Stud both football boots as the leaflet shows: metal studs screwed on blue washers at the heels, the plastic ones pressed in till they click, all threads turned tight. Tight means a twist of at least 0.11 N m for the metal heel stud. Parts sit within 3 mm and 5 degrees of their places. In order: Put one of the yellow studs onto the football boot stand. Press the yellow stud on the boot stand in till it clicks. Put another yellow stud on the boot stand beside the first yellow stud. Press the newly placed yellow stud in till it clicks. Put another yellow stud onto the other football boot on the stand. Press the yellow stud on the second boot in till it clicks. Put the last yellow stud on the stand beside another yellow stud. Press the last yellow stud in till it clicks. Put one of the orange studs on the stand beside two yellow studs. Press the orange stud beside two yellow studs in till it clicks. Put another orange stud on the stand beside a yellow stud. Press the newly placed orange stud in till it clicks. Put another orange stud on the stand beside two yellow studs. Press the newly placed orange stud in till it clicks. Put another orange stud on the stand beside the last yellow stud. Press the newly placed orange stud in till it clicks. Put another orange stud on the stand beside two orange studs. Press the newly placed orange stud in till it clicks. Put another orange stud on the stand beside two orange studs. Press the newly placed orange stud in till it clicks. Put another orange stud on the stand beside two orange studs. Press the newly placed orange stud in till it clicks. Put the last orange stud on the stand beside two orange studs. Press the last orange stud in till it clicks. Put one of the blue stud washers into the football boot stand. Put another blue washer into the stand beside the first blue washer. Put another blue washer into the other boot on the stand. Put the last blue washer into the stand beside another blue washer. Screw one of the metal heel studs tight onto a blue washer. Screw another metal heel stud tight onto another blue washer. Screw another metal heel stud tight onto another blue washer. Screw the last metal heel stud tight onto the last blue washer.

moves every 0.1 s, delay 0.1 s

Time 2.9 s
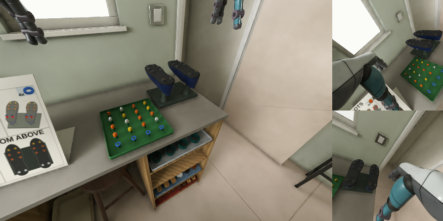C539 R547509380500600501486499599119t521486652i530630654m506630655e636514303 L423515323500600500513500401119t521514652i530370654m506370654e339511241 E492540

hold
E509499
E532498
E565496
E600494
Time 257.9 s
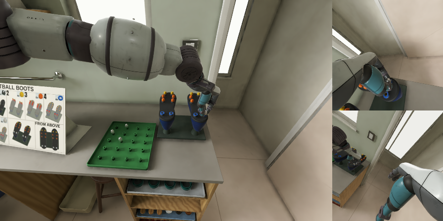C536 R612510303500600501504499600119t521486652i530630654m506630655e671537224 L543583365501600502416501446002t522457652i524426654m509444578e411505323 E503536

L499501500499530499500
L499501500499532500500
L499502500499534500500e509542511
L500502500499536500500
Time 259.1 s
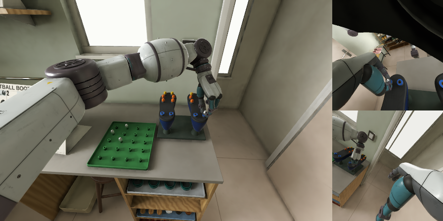C536 R612510303500600501504499600119t521486652i530630654m506630655e671537224 L543584365503600498462503592002t521457652i524425654m509444578e443536334 E503536

hold
hold
hold
L500501499t502489497i502512497
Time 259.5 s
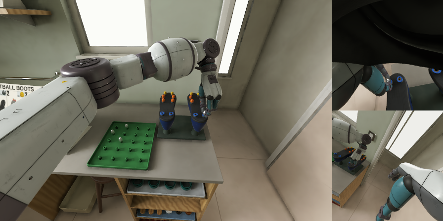C536 R612510303500600501504499600119t521486652i530630654m506630655e671537224 L543584365501600498479502598002t521457652i524426654m509444578e450536334 E503536

L501500499t501497499i501503499
L501500499t500501500i500499500
L501501499501498500500
L500501500501486500500i499499500
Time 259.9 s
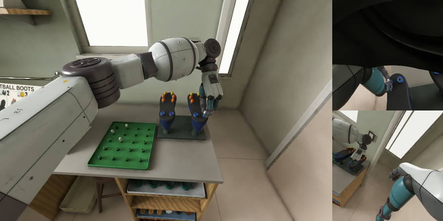C536 R612510303500600501504499600119t521486652i530630654m506630655e671537224 L544584365501600498479502598005t521459653i524425654m509444578e451535334 E503536

L500500501500472500500t500499500i499499500e468500500
L499500501500458500500i500499500
L498499501500448500500e439493495
L498499501500445499500t501499499
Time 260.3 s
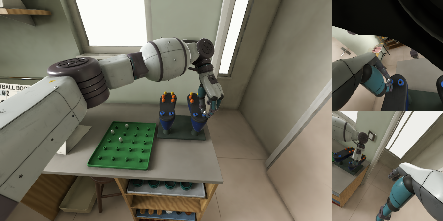C536 R612510303500600501504499600119t521486652i530630654m506630655e671537223 L544584365500600499446500584006t521460653i524424654m509444578e439536334 E503536

L498498501500446498500e441481489
L499499500500451497500
L499498500501457497500e463469488
L500499500501461498500
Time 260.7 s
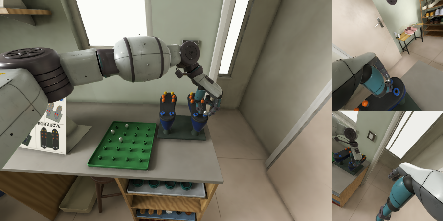C536 R612510303500600501504499600119t521486652i530630654m506630655e671537223 L544584366500600499403500524006t521460652i524423654m509444578e418528330 E503536

L500499500501465498500i500501500e485458488
L500499499501468498500
L499499499501470499500
L500499499501470499500t501498500
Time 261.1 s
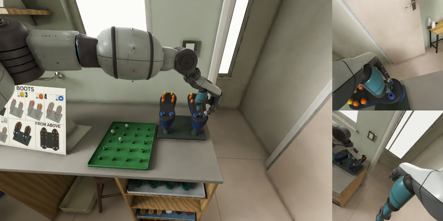C536 R612510303500600501504499600119t521486652i530630654m506630655e671537223 L543584366501600500403501474007t521461652i524424654m509444578e411512325 E503536

L500499499501470499500e508472493
L501499499501470500500t501497500e505493499
L500500500501469500500e505514506
L500500501501467500500t501497500e508524510
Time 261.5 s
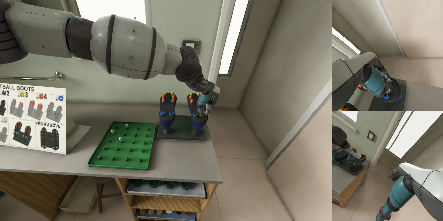C536 R612510303500600501504499600119t521486652i530630654m506630655e671537224 L543584366502600500420502441007t521461652i524424654m509444578e413502323 E503536

L500500501501461500500e517524512
L500500499501454501500
L501500499501448501500t502497499
L502499499501444501500e559489507
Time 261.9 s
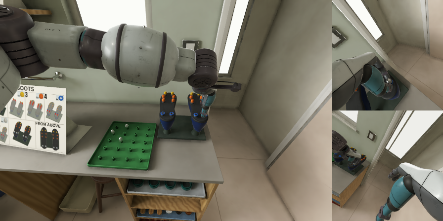C536 R612510303500600501504499600119t521486652i530630654m506630655e671537224 L543584366502600500459501409006t521460653i524424654m509444578e419510327 E503536

L503499499501442501500e565489505
L503499499501442502500e568487501
L502500499500442503500e566496500
L501500499500443503500i500501500e565485493
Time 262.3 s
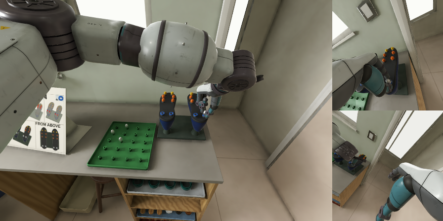C536 R612510303500600501505499600119t521486652i530630654m506630655e671537224 L543584365502600501536500407006t521460653i524424654m509444578e442506329 E503536

L501500500500450502500t502497499e557479489
L502497500501459502500i500502499e539501496
L500498500500474502500i500503499
hold
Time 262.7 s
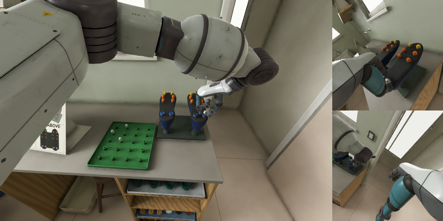C536 R612510303500600501505499600119t521486652i530630654m506630655e671537224 L543584365500600501593501462006t522459652i524422655m509444578e462503328 E503536

hold
Li500503499e502503501
Lt501496499
hold
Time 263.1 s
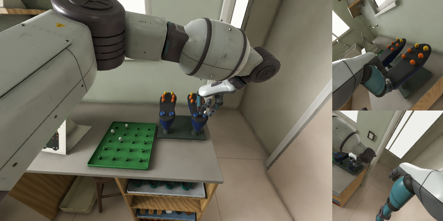C536 R612510303500600501504499600119t521486652i530630654m506630655e671537224 L543584365499600500596501471006t522460652i524424654m509444578e464506328 E503536

Li500503499
hold
L500500500500498500500t500499500i500499500m500502510
L500500501500484500500t501493499i501505499m500502512e506515503
L500500501500468500500t501486496i502513496m500501506e516511500
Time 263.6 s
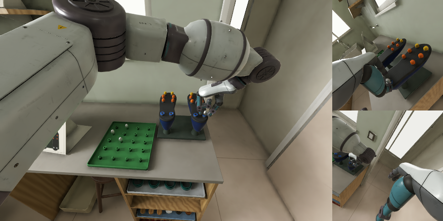C536 R612510303500600501504499600119t521486652i530630654m506630655e671537224 L543584365498600500596502472006t522461652i524424654m509445581e464506328 E503536

L500501501500472500500t502482495i503516495m500499497
L501500501500486500500t502482494m500500496
L500500500t504482494i502515495m500500496
L499500500500501500500i502516495m500500496
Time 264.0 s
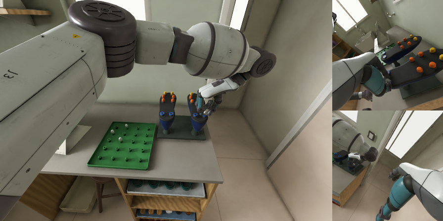C536 R612510303500600501504499600119t521486652i530630654m506630655e671537223 L543584365499600500600501505002t520458652i525426653m509446585e469510328 E503536

L499500500500511500500
L499500500500524500500m500499497e485498502
L499500501500539500500e481481498
L498500502500550500500e473467494
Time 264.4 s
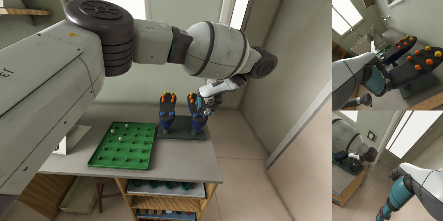C536 R612510303500600501504499600119t521486652i530630654m506630655e671537224 L543584365498600500599502489002t520458652i524427654m509445580e466509328 E503536

L498500502501555500500
L499500502500556499500t506482495m500499499
L499500503500556499500
L499500503500557499500
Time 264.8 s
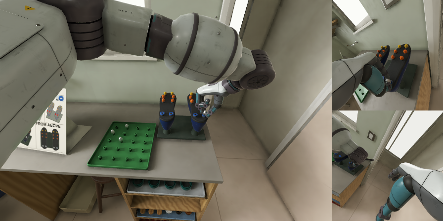C535 R612510303500600501504499600119t521486652i530630654m506630655e671537224 L543584365498600501565502424003t520458652i524427654m509444579e452499327 E503536

L499501503500557499500e436503497
L500501503500556498500
L500501503500552498500t506480494i502513495e443515496
L500501503499548498500
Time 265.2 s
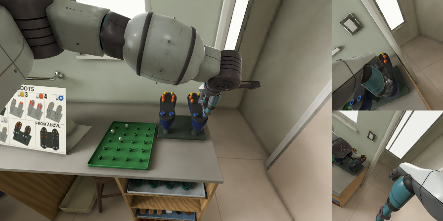C536 R612510303500600501504499600119t521486652i530630654m506630655e671537224 L543584366498600502489502401003t520459653i525428654m509444579e429500326 E503536

L501501502499544498500e461517496
L501501503499539498500
L501501502499535498500e480517499
L501501502499532498500
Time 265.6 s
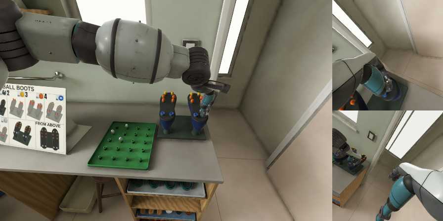C536 R612510303500600501504499600119t521486652i530630654m506630655e671537224 L543584366499600502437501422003t522459653i525427654m509444579e414506325 E503536

L501501502499532498500
L501502502499532499500e495523504
Re500499498 L502502501499531499500
L502501501498532500500
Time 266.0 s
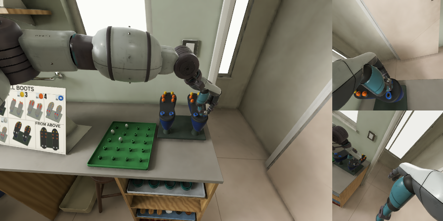C536 R612510303500600501504499600119t521486652i530630654m506630655e671537224 L543583366501600502406502465003t523458653i524426654m509444579e409514325 E503536

L502502501498535500500
L502502500498537500500e521537511
L502502500498540500500
L502502499499546500500e542525512
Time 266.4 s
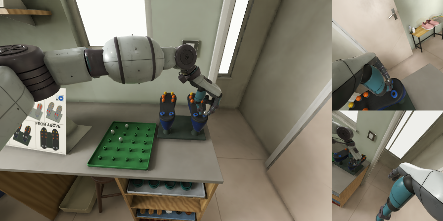C536 R612510303500600501504499600119t521486652i530630654m506630655e671537224 L543584366502600501401501513003t523458653i524426654m509444579e414528329 E503536

L502502499499550500500
L502502498499553501500t503483494i502517494e562512510
L502502498499554502500
L502502498499547502500e560499503
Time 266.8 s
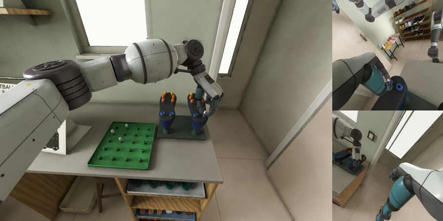C536 R612510303500600501505499600119t521486652i530630654m506630655e671537224 L544584366503600500425502566002t523457652i524425654m509444579e432537333 E503536

L501501498499536502500
L500501498499520502500
hold
hold
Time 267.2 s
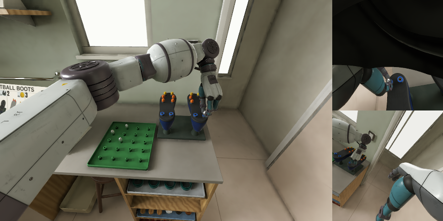C536 R612510303500600501505499600119t521486652i530630654m506630655e671537223 L544584366502600498478502597003t522458652i524426654m509444579e449538334 E503536

L500501499500500501500
Lt503487496i502511497
Lt501496499i501503499
Lt500501500i500499500
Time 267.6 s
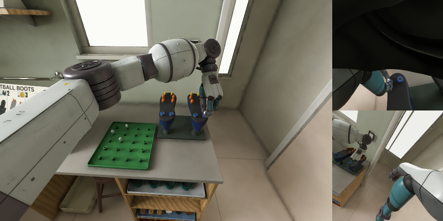C536 R612510303500600501504499600119t521486652i530630654m506630655e671537223 L544584366501600499479502598003t522458652i524426654m509444579e451537334 E503536

hold
hold
Lt501500500i499499500
Li500499500
hold
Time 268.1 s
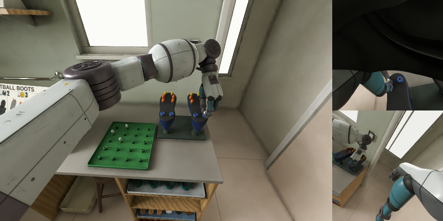C536 R612510303500600501504499600119t521486652i530630654m506630655e671537223 L544584365501600498479502598006t522460653i524424654m509444579e451537334 E503536

L500500500500497500500
L500500500500485500500i500501500e484499501
L500500501500470500500t500499499
L499500501500456500500e448500498
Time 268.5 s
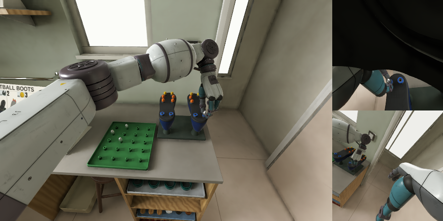C536 R612510303500600501504499600119t521486652i530630654m506630655e671537223 L544584365500600499465501594007t523461653i524424654m509444579e448537334 E503536

L498500501500447499500t499499499
L498499501500446499500e435490491
L498499501500448498500t500499500
L499498500501453498500i500502499e451478488
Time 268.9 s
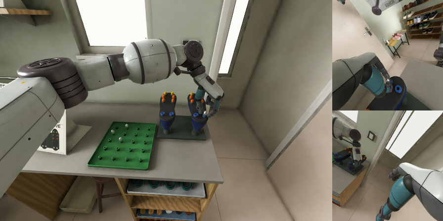C536 R612510303500600501504499600119t521486652i530630654m506630655e671537223 L544584366499600499412500547007t521461652i524424654m509444579e427535332 E503536

L499499500501458497500e462472488
L499499500501462498500
L499499500501464498500
L500499500501467498500t501499500i500502500e491458489
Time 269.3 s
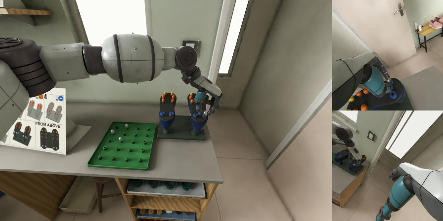C536 R612510303500600501504499600119t521486652i530630654m506630655e671537223 L543584366500600500400500496006t522460652i524424654m509444579e412524328 E503536

L500499500501469499500
L500499500501469499500
L500500499501468500500e504481496
L500499499501468500500t502498500e503503502
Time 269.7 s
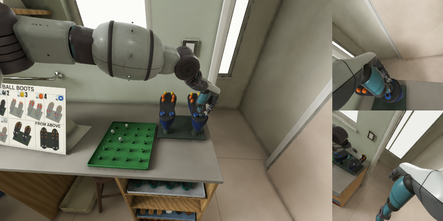C536 R612510303500600501504499600119t521486652i530630654m506630655e671537224 L543584366502600500415501447007t521461653i524426654m509444579e411507324 E503536

L500500499501467500500i500499500e506518507
L500500500501464500500t502497500
L501500500501458500500
L501498499501453501500
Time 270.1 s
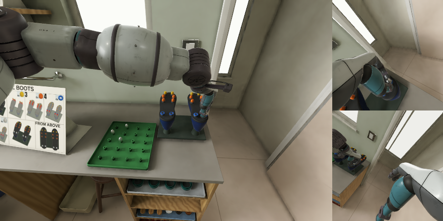C536 R612510303500600501504499600119t521486652i530630654m506630655e671537224 L543584366502600500451501413007t523461653i524425654m509444579e414510326 E503536

L502499498501448501500t501497499e553484506
L502499499501444502500
L502499499501441502500e567493505
L502500499501441502500t501496499
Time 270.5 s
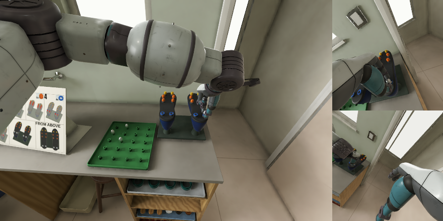C536 R612510303500600501504499600119t521486652i530630654m506630655e671537224 L542584366502600501524500403007t522461653i524425654m509444579e432506329 E503536

L502500499500442502500e565497499
L501501499500443503500e565481490
L501498499500451503500t502496499i500501500e554484490
L502497499500461502500e532513500
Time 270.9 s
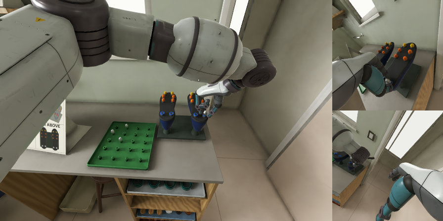C536 R612510303500600501504499600119t521486652i530630654m506630655e671537224 L543585365501600501582500443007t522461653i524424654m509444579e456504328 E503536

L500499500500478501500
Li500503499
L499500501500498501500t500497499i500503499
hold
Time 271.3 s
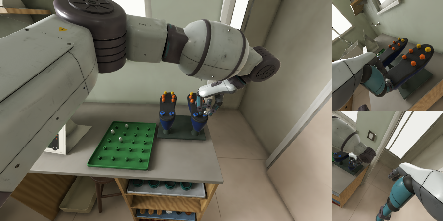C536 R612510303500600501504499600119t521486652i530630654m506630655e671537224 L543584365499600501597501476007t523461653i524424654m509444579e464507328 E503536

hold
hold
Lt499496499i500503500
hold
L500500500500497500500t499497500i500501500m500502514e500507502
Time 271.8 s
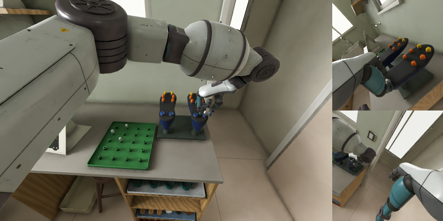C536 R612510303500600501504499600119t521486652i530630654m506630655e671537224 L543584365499600501597502477006t523461652i524425654m509444579e465507328 E503536

L500500500500482500500t500491498i501507498m500502511e510509501
L500500500500467500500t500483495i502514495m500500505e517503497
L500500500500474500500t501481494i503516494m500500496
L500499500500489500500t503480494i503516495
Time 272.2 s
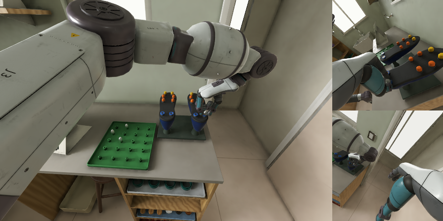C536 R612510303500600501504499600119t521486652i530630654m506630655e671537224 L543584365499600501600501506003t521459652i524427654m509445588e468509328 E503536

Lm500500496
L499499500500502500500m500500496
L499500500499514500500m500500496
L499500500500528500500t504481494i502515494m500500497e484499503
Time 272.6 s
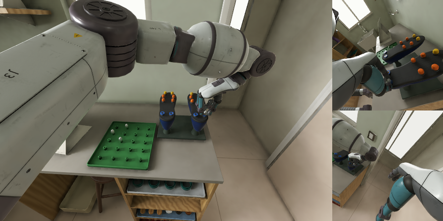C536 R612510303500600501504499600119t521486652i530630654m506630655e671537224 L543584365499600500600501507002t521459653i525427654m509446582e469509328 E503536

L499500501501542500500e479480498
L498500501501551500500t505481494m500499498e474462492
L498500501500556500500
L498500502500557500500
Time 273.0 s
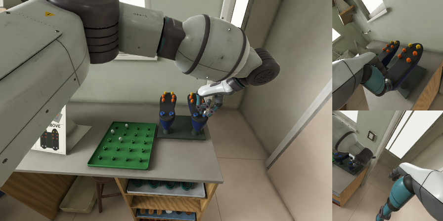C536 R612510303500600501504499600119t521486652i530630654m506630655e671537224 L543584365498600501585502447002t521458653i525427654m509445579e462502327 E503536

L499500503500557499500
L499500503500557499500
L499500503500557499500e436505498
L500500503500556498500e437508496
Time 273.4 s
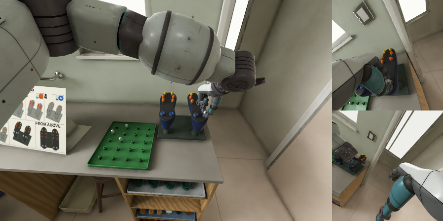C536 R612510303500600501504499600119t521486652i530630654m506630655e671537224 L543584365498600501519502402003t522459653i525427654m509445579e441498327 E503536

L500500503500553498500
L500500503500549498500e451518496
L500501503499543498500
L501500503499537498500e472514497
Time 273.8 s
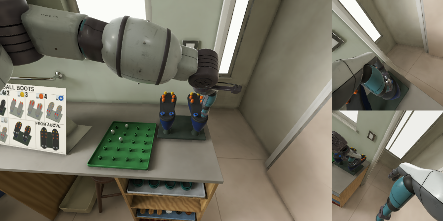C536 R612510303500600501504499600119t521486652i530630654m506630655e671537224 L543584366499600502455502411003t522459653i525427654m509445579e420502325 E503536

L501500503499534498500
L501501502499533498500
L501501502499532499500
L501501502499531499500t505481494i502515495m500499500e495522504
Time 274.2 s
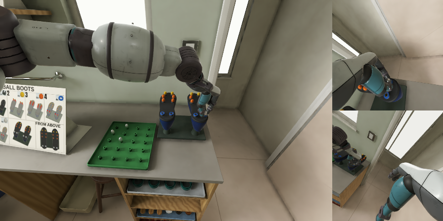C536 R612510303500600501504499600119t521486652i530630654m506630655e671537224 L543584366501600502414502449003t523459653i525427654m509445579e411509325 E503536

L501501501498530499500
L501501501498531499500
L501501501499535500500e511539510
L502501500499537500500
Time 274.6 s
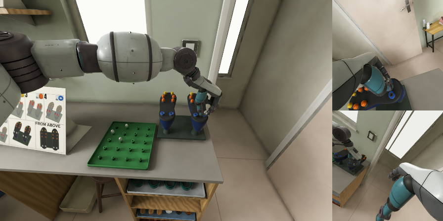C536 R612510303500600501504499600119t521486652i530630654m506630655e671537224 L543584366502600501400502492003t525458653i524426654m509444579e410520327 E503536

L502501499498540500500e529531511
L502502499498545501500t501482494
L502502499499550501500e553521512
L502502498499554501500
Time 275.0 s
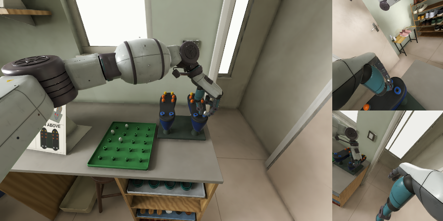C536 R612510303500600501505499600119t521486652i530630654m506630655e671537224 L544584366502600501414502550003t525458653i524426654m509444579e421534331 E503536

L502501498499555501500e567505507
L501501498499548502500
L501501498499536502500
L500501498499520502500
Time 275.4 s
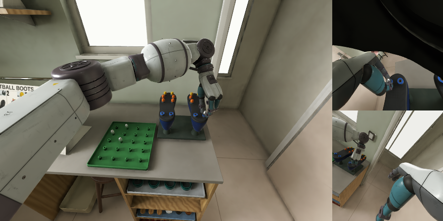C536 R612510303500600501504499600119t521486652i530630654m506630655e671537224 L544584366503600499468502595003t524458653i524426654m509444579e443537334 E503536

hold
L500501498500501502500
Le502495500
hold
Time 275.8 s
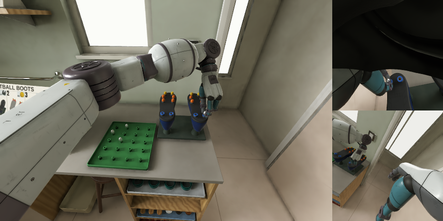C536 R612510303500600501504499600119t521486652i530630654m506630655e671537224 L544584365501600498479502598003t523458653i524426654m509444579e451537334 E503536

L500501499
Lt502487496i502511496
Lt500496499i500503499
Lt500501500i500499500
hold
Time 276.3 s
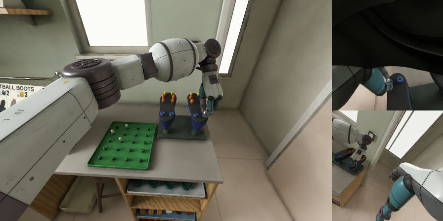C536 R612510303500600501504499600119t521486652i530630654m506630655e671537224 L544584365501600498479502598004t523459653i524426654m509444579e451536334 E503536

Li500499500
Lt501500500i500499500
Lt501501500i500498500
hold
Lt500501499
Li500501500
